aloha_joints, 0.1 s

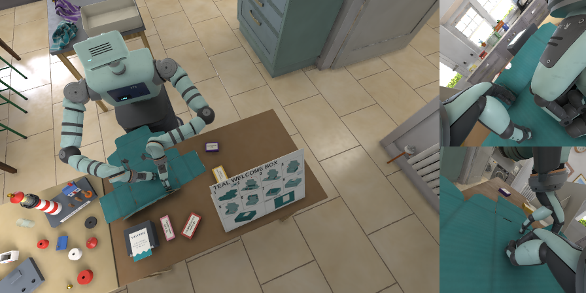R joints 69 39 -50 89 104 -67 -1, 546 -10 771, -11 15 -98, 32 94 11, 0, tips 29 56 84, 17 36 53, 4 34 54. L joints 80 41 -65 104 61 -101 112, 599 61 802, 14 1 -99, -99 -4 -14, 58, tips 13 -4 105, 18 -74 105, 3 -75 106. Torso joints 135. Base. Camera 1029 251 1878, -44 10 -89, 29 96 -4
[1.399, 0.722, -1.138, 1.813, 1.061, -1.759, 1.953, 0.71, 0.013, -0.004, 0.105, 0.018, -0.074, 0.105, 0.003, -0.075, 0.106, 1.208, 0.686, -0.880, 1.547, 1.815, -1.169, -0.011, 0.00, 0.029, 0.056, 0.084, 0.017, 0.036, 0.053, 0.004, 0.034, 0.054, 0.135, 0.000, 0.000, 0.000]

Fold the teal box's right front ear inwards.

[1.409, 0.727, -1.127, 1.810, 1.088, -1.764, 1.944, 0.72, 0.013, -0.004, 0.104, 0.018, -0.074, 0.105, 0.004, -0.075, 0.105, 1.198, 0.674, -0.888, 1.532, 1.793, -1.160, -0.025, 0.00, 0.025, 0.050, 0.090, 0.017, 0.036, 0.053, 0.004, 0.034, 0.053, 0.134, 0.000, 0.000, 0.000]
